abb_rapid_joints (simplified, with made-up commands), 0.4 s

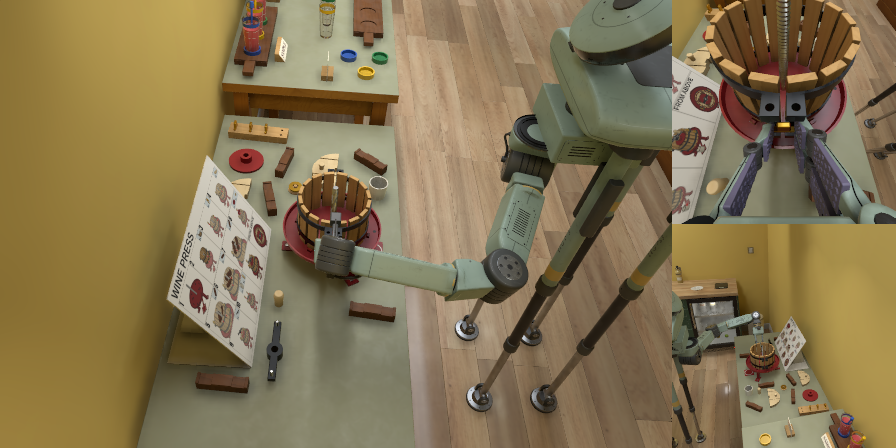R joints -75 85 74 77 56 101 80, 701 209 153, -1 -67 -74, -100 0 1, 26. Torso joints 618. Base. Camera 738 1049 1180, -3 -67 -74, -100 -3 6
MoveAbsJ [-75.1,84.9,74.3,76.8,55.7,100.6,80.3], v10, fine, tool0;
g_MoveTo 26.0;
Set_torso [617.9];
Set_base [0.0,0.0,0.0];

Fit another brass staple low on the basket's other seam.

MoveAbsJ [-74.3,88.9,71.6,70.7,53.4,104.7,80.3], v150, fine, tool0;
